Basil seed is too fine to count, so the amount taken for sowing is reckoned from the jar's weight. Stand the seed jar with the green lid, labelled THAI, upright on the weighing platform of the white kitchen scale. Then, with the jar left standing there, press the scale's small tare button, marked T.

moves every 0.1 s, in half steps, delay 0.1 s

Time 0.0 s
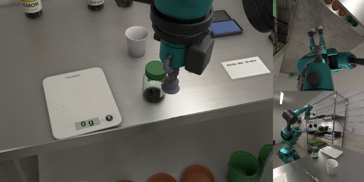C546 R515579329500600500550500587040e562567370

hold
R500506506500504500500
R501516515500508500500
R501530532500512500500
R501546553500516500500
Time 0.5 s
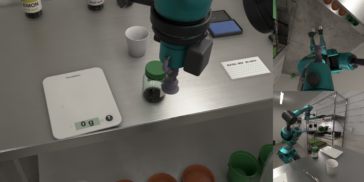C546 R515581331500600500554500584040e563568371

R502558568500518500500
R503564576500518500500
R503562582500518500500e542544531
R502558587500518500500e544540526
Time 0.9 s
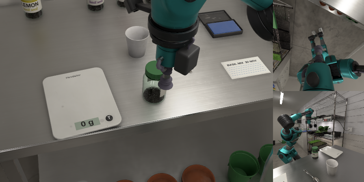C546 R516594347500600500565500576040e569577379

R502556587500518500500
R503552588500518500500
R502548591502516499500
R502546591502512499500
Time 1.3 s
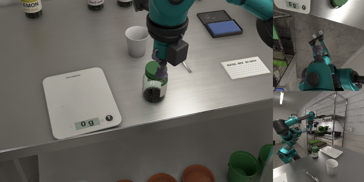C546 R516607367500600499575500567040e578587384

R503546593500508500500
R503544593e519522506
R503544588e514514503
R501546583503500501500
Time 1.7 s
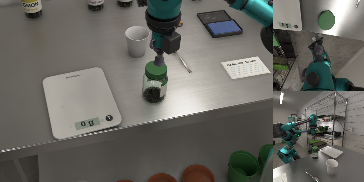C546 R517617387500600499578500563040e582593386

R500546564
R501542538
R500530517
R498518507
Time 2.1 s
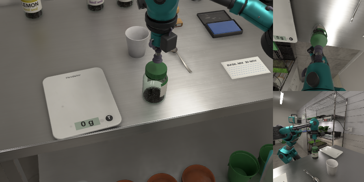C546 R517627399500600500578500563040e584597387

hold
hold
R500502500
R500512500
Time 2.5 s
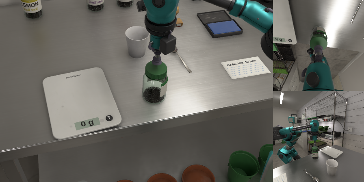C546 R517628400500600500578500563040e584598387

R499524503
R499528503
R499524503500500500460
R499516503
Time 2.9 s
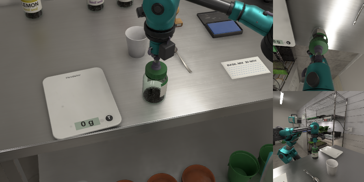C546 R517633400500600500578500563040e584600388

R500510500
R500506500
hold
hold
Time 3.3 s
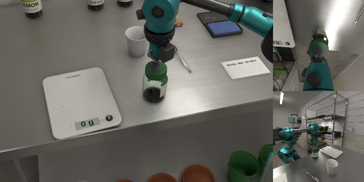C546 R517634400500600500578500563000e585600388

R498490501
R490472502
R465454498
R438446495
R412456494
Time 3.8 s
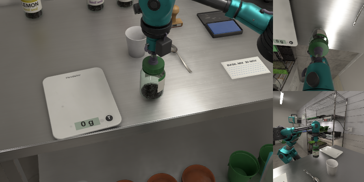C546 R513629400500600500578500563000e580598387

R397472493
R390486492
R390496492
R393506493
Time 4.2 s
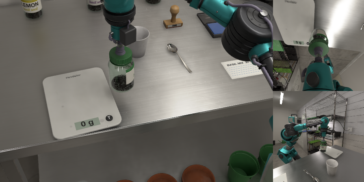C546 R491622399501600499578500563000e557593382

R398512495
R419520496
R445524497
R474518499
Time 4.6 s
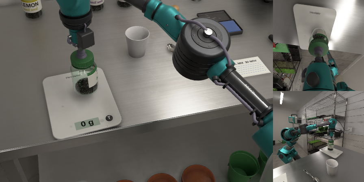C546 R470625397500600499578500563000e532595368

R491510499
R499504503
hold
R500500500
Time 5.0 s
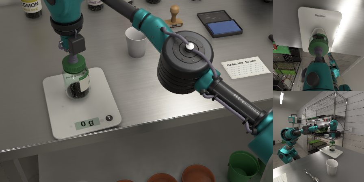C546 R466627397500600500578500563000e526597363

hold
R500500500
R500506500
R500512500
R500512500
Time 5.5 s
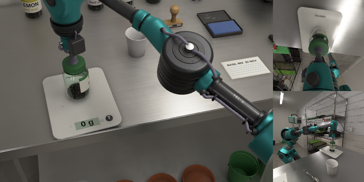C546 R466628397500600500578500563000e526598364

R500508500500500500530
hold
R500504500
hold
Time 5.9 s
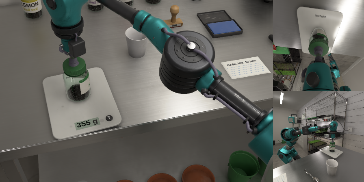C546 R466629397500600500578500563040e527598365

hold
hold
hold
hold
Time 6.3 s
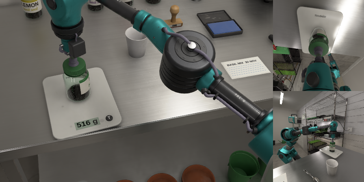C546 R466630397500600500578500563040e527598365

R504492499
R509482495
R523480481
R539482466
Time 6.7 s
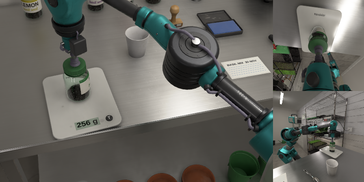C546 R468627396500600500578500563040e529597366

R555500454e592484558
R565520444e594490552
R561546447e580510543
R550566458
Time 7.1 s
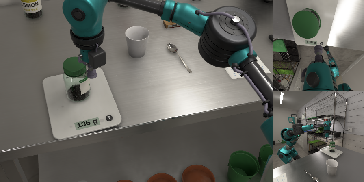C546 R480629385500600501578500563040e547593378

R534576470
R519576482
R510562492
R504544499
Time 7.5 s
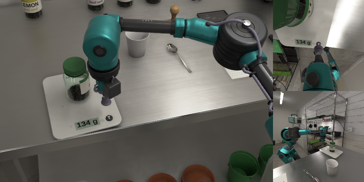C546 R487645380500600500578500563040e556600384

R500526500
R499512498500498500500
R500504500
R500502500
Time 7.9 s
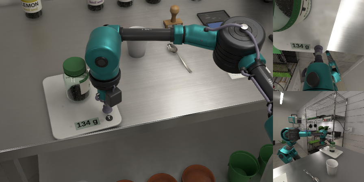C546 R487650379500600500578500563040e557602385

hold
hold
R500512500
R499524498500502500500
R499526498
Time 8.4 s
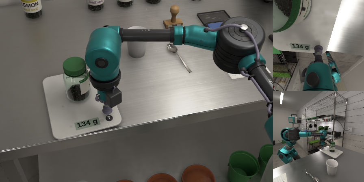C546 R487651379500600500577500563040e557603385

R500524500
R500520500
R500516500
hold
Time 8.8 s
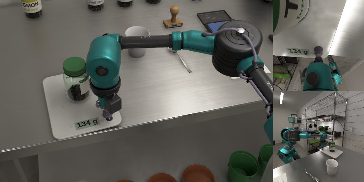C546 R487656379500600500578500562040e556605385

hold
R502492499
R502474499
R506446493
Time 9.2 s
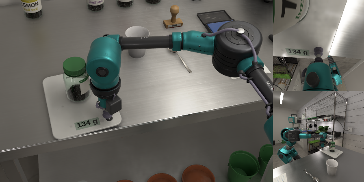C546 R487656379500600500578500563040e557605385

R511418489e511460496
R517404483
R523404476
R527418475
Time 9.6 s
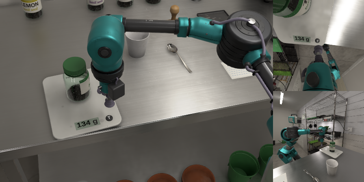C546 R489640377500600500578500563040e559598384

R526436478
R518458485
R509478490
R502490495
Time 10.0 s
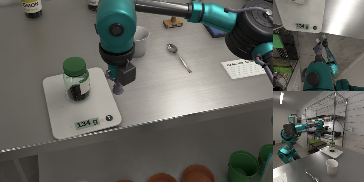C546 R495625372500600500578500563040e563592384

hold
hold
hold
hold
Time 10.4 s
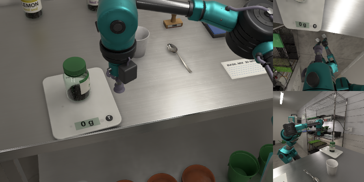C546 R495624372500600500578500563040e563592384

hold
hold
hold
hold
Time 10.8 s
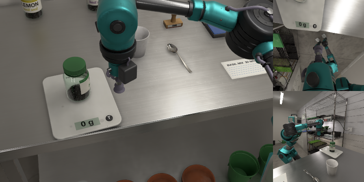C546 R495624372500600500578500563040e563592384

hold
hold
hold
hold
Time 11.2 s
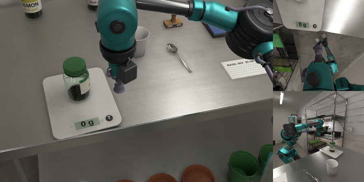C546 R495624372500600500578500563040e563592384

done
